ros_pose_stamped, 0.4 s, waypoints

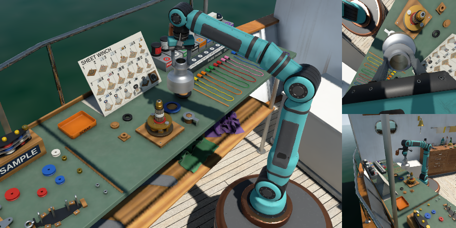R 524 227 320, 0 0 -100, 44 90 0, 56. Base. Camera -597 1037 1168, 64 -43 -64, -56 -83 0
pose: {position: {x: 0.5243, y: 0.2270, z: 0.3195}, orientation: {x: -0.226, y: -0.974, z: 0.002, w: 0.001}}
gripper: {position: 0.0557}
base: {forward: 0.0000, left: 0.0000, turn_left: 0.000}

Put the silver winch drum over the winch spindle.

pose: {position: {x: 0.4912, y: 0.3575, z: 0.3244}, orientation: {x: -0.226, y: -0.974, z: 0.000, w: 0.001}}
gripper: {position: 0.0455}
